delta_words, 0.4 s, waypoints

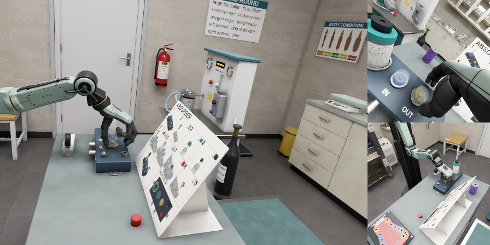R -197 444 935, 0 100 0, 89 0 45, 60, tips 17 14 148, 31 93 150, 8 92 150, -13 48 80. Base. Camera 524, 5 33 94, 99 -15 0

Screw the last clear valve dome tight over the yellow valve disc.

R left 18 away 8 tipaway 0 close 4t504504500i500500500m500500500r500500500 B500500500
